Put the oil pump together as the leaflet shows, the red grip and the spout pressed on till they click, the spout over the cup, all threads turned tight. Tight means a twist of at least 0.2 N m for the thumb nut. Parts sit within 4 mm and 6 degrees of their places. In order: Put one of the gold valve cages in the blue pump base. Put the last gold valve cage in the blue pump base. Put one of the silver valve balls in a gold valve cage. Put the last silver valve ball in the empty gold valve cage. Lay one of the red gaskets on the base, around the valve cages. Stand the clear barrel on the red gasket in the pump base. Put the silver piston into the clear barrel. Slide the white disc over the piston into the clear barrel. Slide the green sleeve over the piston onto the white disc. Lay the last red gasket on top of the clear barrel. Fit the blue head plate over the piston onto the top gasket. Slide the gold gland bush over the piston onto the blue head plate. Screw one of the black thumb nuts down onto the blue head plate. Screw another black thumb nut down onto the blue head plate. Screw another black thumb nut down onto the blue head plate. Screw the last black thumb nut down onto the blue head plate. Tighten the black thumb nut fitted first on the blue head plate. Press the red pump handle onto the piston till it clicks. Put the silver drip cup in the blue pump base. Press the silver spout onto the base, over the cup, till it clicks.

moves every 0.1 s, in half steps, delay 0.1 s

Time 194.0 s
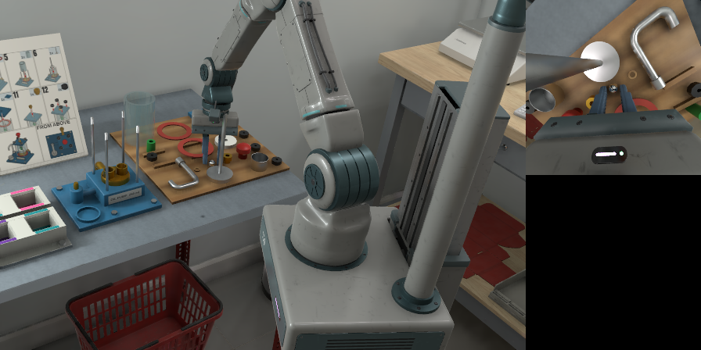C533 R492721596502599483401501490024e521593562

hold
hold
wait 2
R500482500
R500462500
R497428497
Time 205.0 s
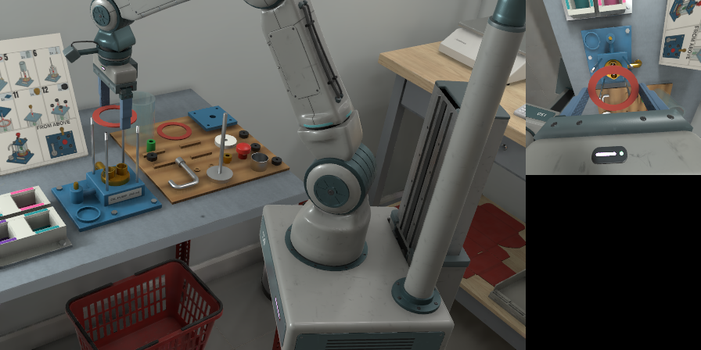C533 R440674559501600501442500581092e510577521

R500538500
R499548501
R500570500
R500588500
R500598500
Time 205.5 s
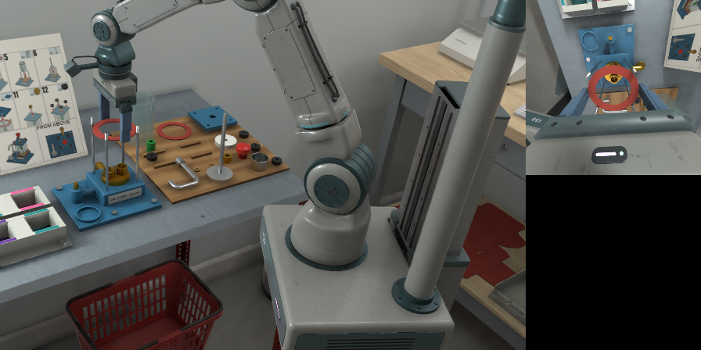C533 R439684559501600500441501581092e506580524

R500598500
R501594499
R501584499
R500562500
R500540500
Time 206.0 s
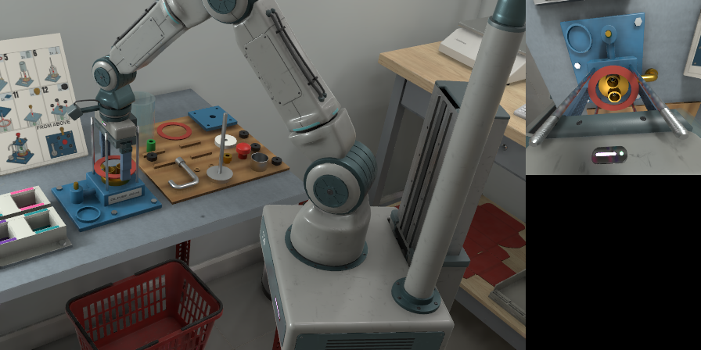C533 R440708559501600499441501581092e496588529

R500518500
hold
hold
hold
hold
R500502500500500500510
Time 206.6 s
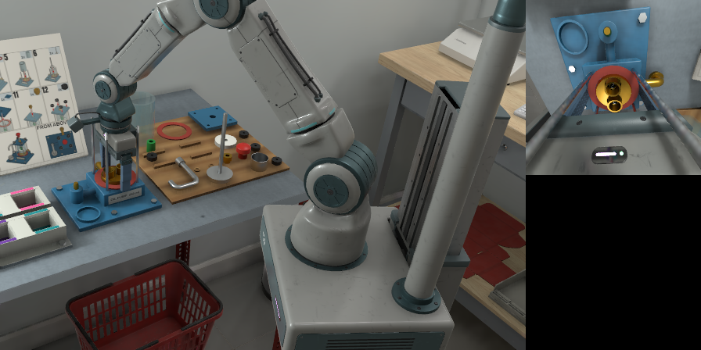C533 R440713559500600500441500581092e494591530

R500502500500500500509
hold
R500498500
R500490500
R500476500
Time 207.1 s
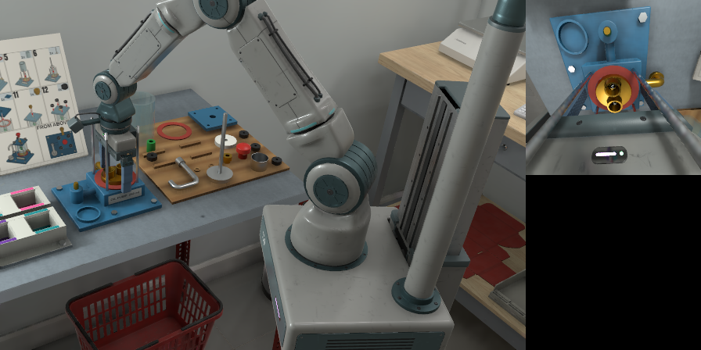C533 R440713559500600500441500581101e494591530

R500452500
R500426500
R500406500
R500400500
R500398500
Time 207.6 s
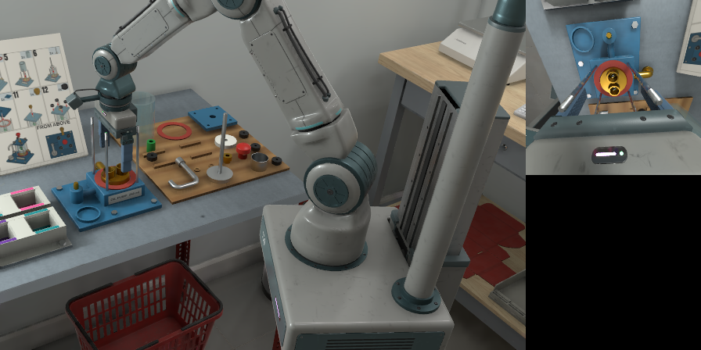C533 R440697559500600500441500581101e500585527

R500398500
R501404504
R502418513
R502444538
R502472572
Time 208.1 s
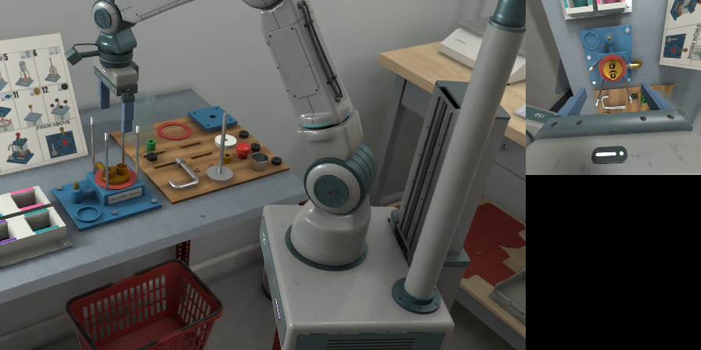C533 R440675560500600500441500581101e510578523

R507502602
R508520620
R509530626500500500488
R509532626
R507534624
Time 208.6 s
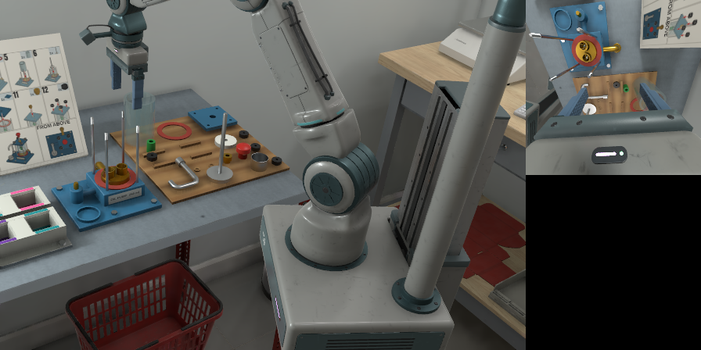C533 R441675584501600500442501581096e506584534

R507534624
R506534614
R507536599
R505532572
R503526545
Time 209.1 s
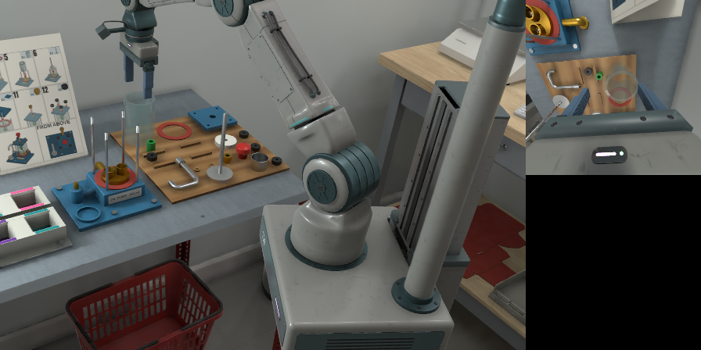C533 R443685615501600499442501581089e500598552

R500516523
hold
R500502500
hold
R500500500
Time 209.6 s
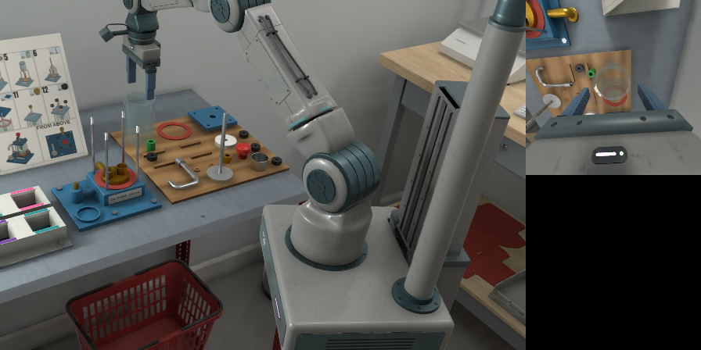C533 R444688619501600500442501581089e499603556

hold
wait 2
R500512497
R499526496
R499540496
R499546499e487514499
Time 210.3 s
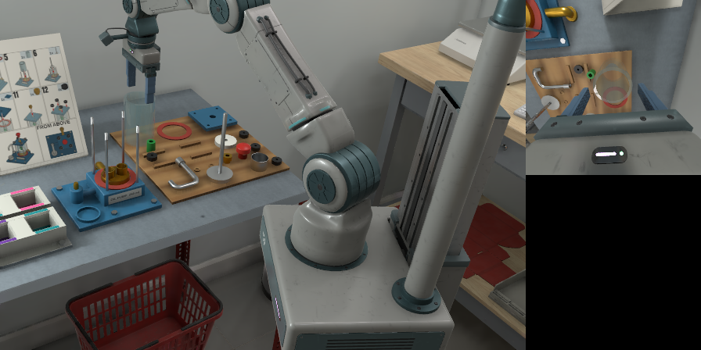C533 R444690619500600500442500581089e499603556

R500538500
R500524500
hold
R501504499
hold
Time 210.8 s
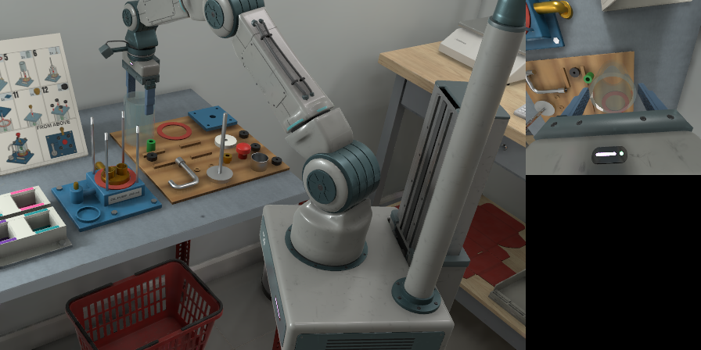C533 R443698619500600500442500581089e497606557

R500500500501500501485
hold
hold
hold
hold
hold
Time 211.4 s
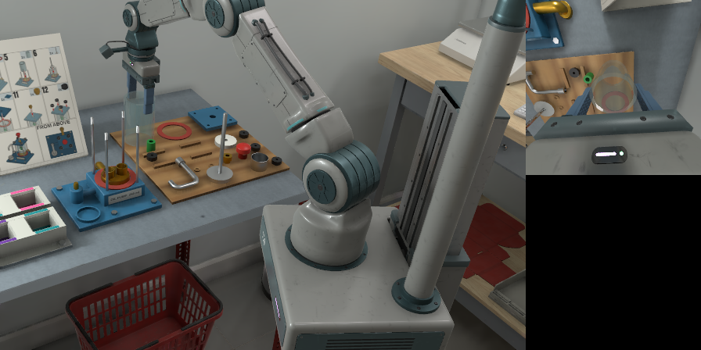C533 R443698619500600500442500581078e497606557

R500482500
R500460500
R500422500
R501392499
R500370500
R500364497
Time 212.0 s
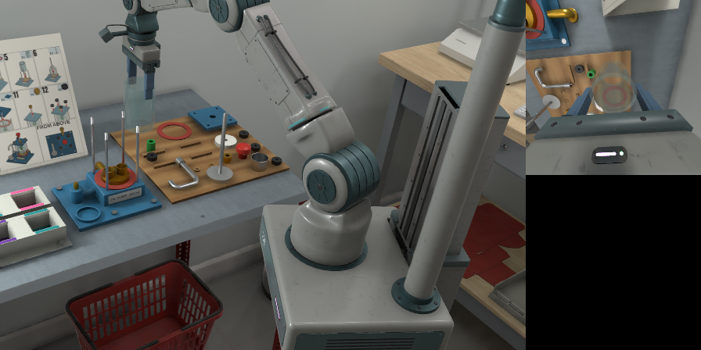C533 R443685619500600500442500581078e499601555

R498366484
R497376466
R495404428
R495434397
R493462373
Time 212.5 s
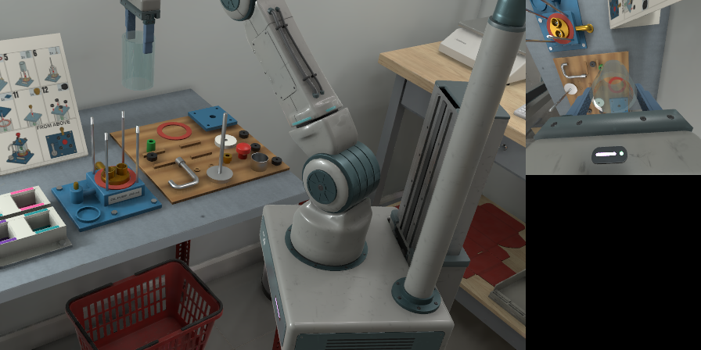C533 R443656615500600501442499581078e504592548

R491476366499500499500
R491484363
R493486364
R493486370
R494494380
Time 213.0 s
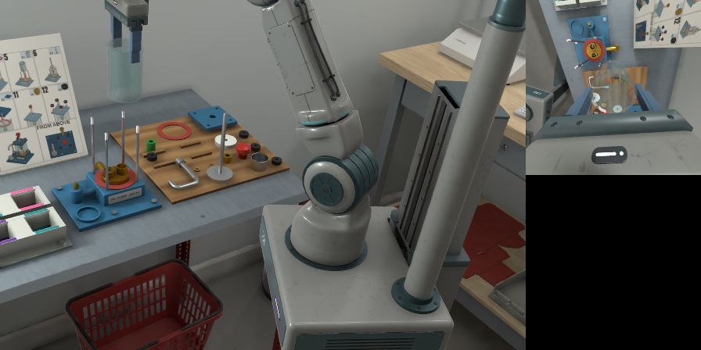C533 R441647579500600500442500581078e512578528

R496518410
R498550439
R498582473
R497602492
R500608500
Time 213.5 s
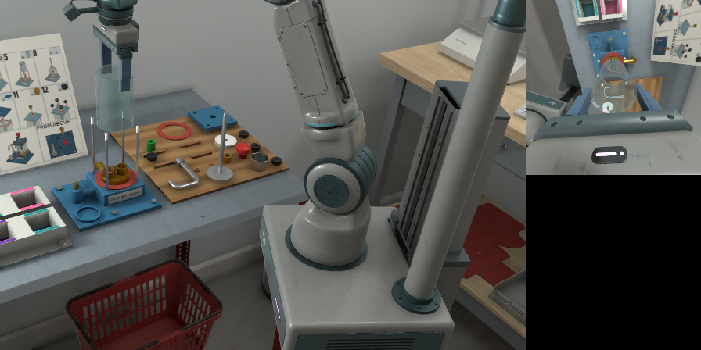C533 R440655559500600500442500581078e516574520

R501598499
R501572499
R500544500
R500520500
hold
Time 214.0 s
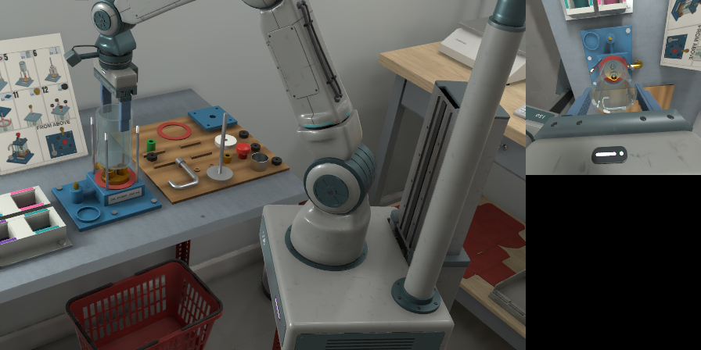C533 R440676559500600500442500581078e509578523

hold
hold
hold
R500510500
R500524500
R500538500
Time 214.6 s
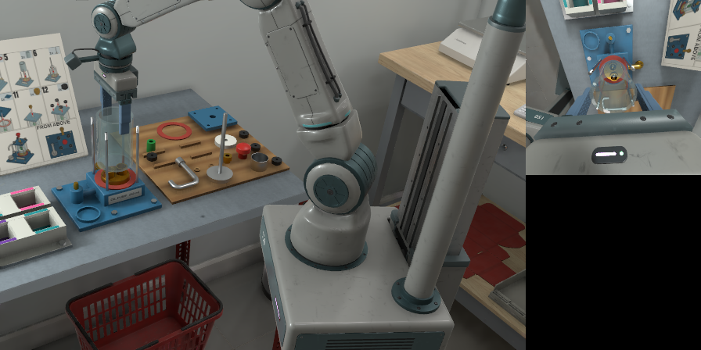C533 R440678559500600500442500581078e509578523

R500540500
R501534499
R500524500
hold
hold
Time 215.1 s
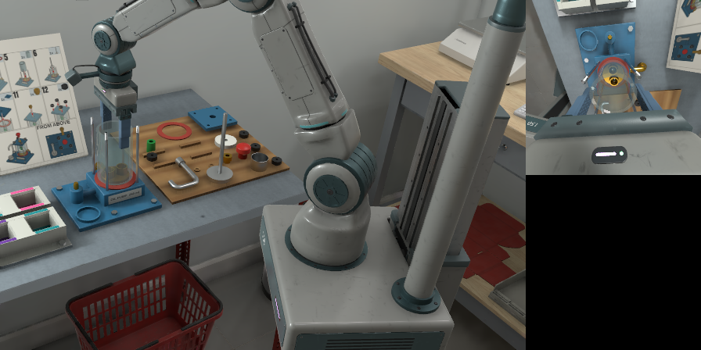C533 R440687559500600500442500581078e506580524

hold
hold
hold
R500500500500500500510
hold
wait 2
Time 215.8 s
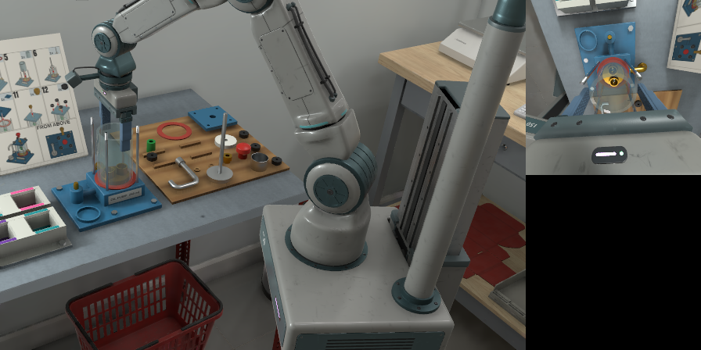C533 R440687559500600500442500581088e505581524

R500492500
R500478500
R500454500
R501428499
R506418503
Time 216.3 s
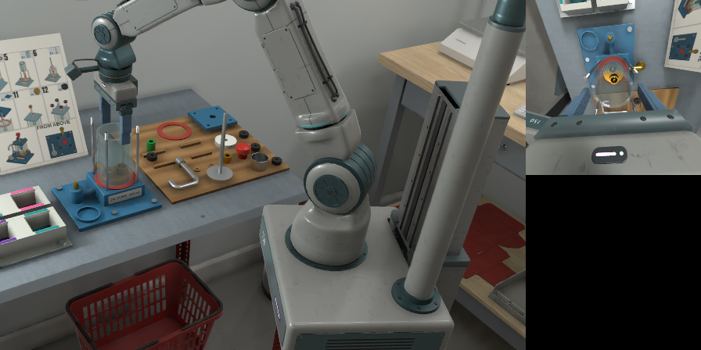C533 R440681559500600500442500581088e507579524

R514428505
R536452518
R568476530
R598492543500500500460
R612500548500500500460
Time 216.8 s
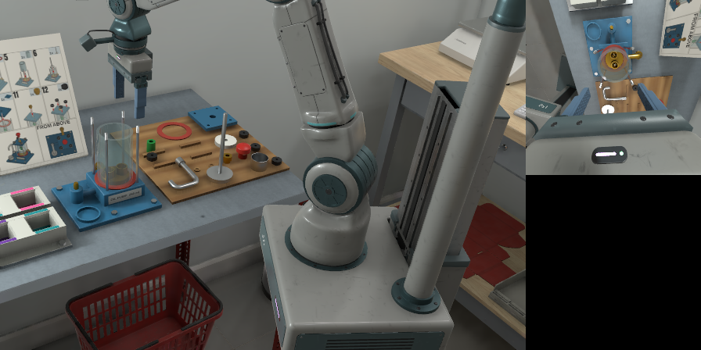C533 R449668563500600500442500581088e517574521

R617504552500500500460
R617504552
R618504554501500499500
R618504551
R609508548500500497460
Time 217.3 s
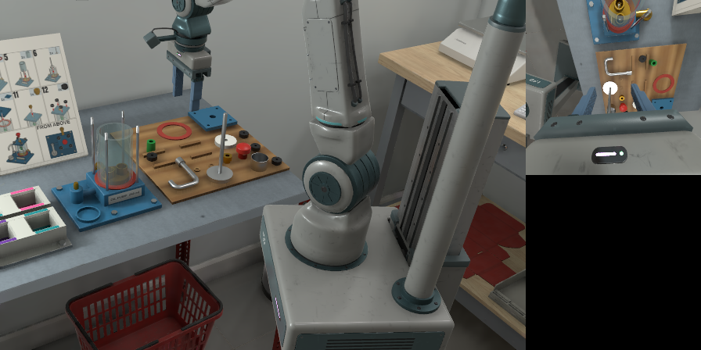C533 R478669576500600500442500581049e532569520

R595512543499500499473
R571518533
R544520521501500499500
R523516508
hold
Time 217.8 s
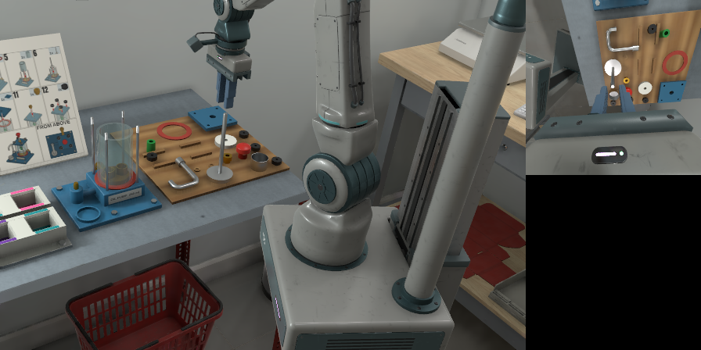C533 R497673584500600500441500581021e537568521

hold
hold
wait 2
R500514500
R501532499
R501548499
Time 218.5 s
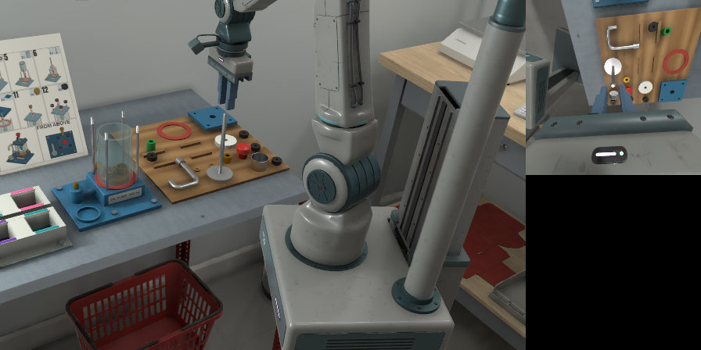C533 R498674584501600500441500581021e537568521

R500554500
R500544500
R500530500
R500512500
hold
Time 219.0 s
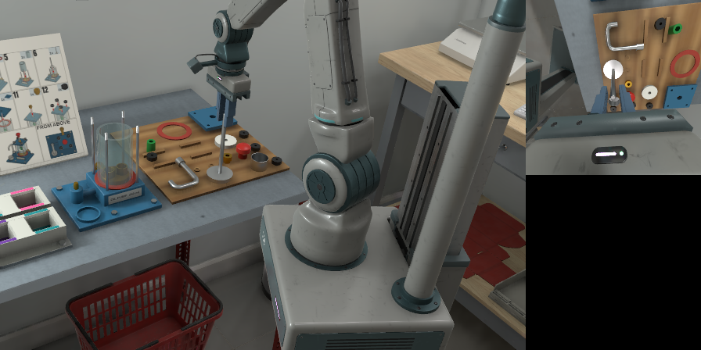C533 R498684584501600500441500581021e533570526

hold
R500500500500500500486
hold
hold
hold
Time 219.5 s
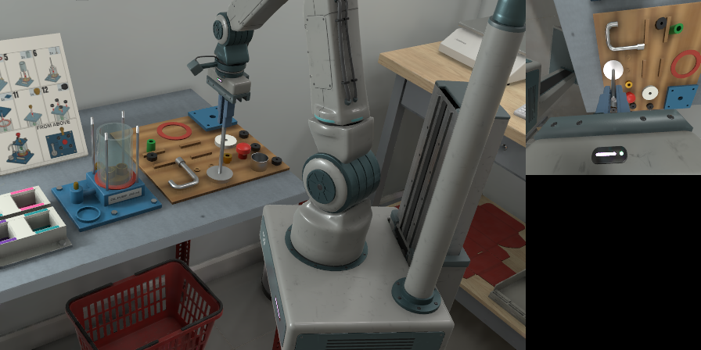C533 R498685584501600500441500581009e532570526

R500500500500500500497
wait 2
R500482500
R500460500
R500424500
R499394499
R490374496
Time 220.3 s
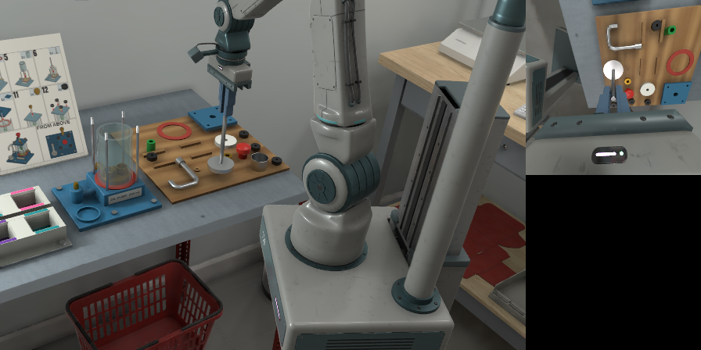C533 R498675584501600500441501581009e536569523

R474372489
R445388477
R418408464
R395432453
R383446450
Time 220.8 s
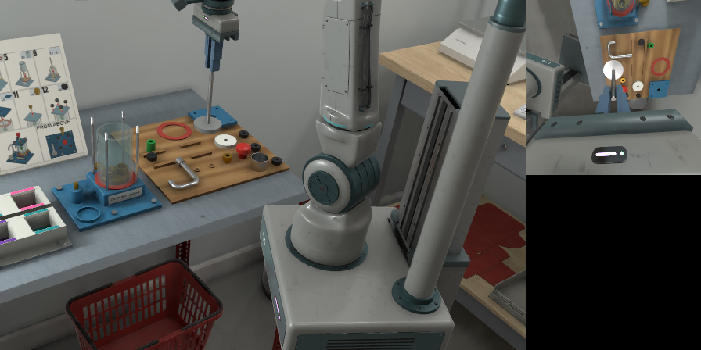C533 R486647579501600500442501581009e542566515

R381454448
R381456448
R382456449
R385458449
R396468455
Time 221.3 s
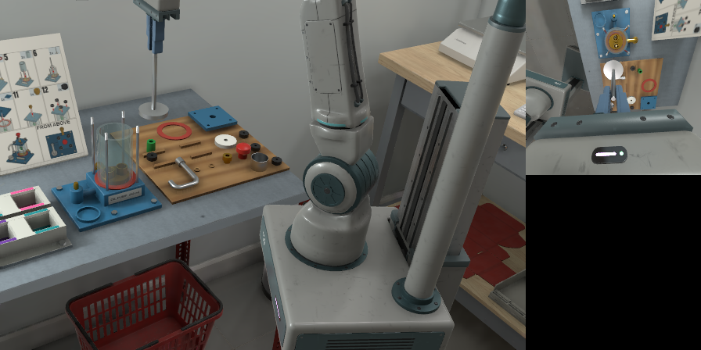C533 R456636566501600500442500581009e530569517

R415484461
R443518475
R469548486
R490554496
R497540500
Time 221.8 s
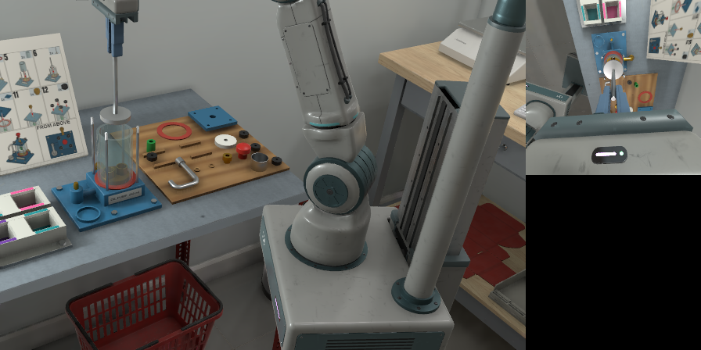C533 R440637559501600501442500581009e518573519

R501520501
hold
hold
R501498499
hold
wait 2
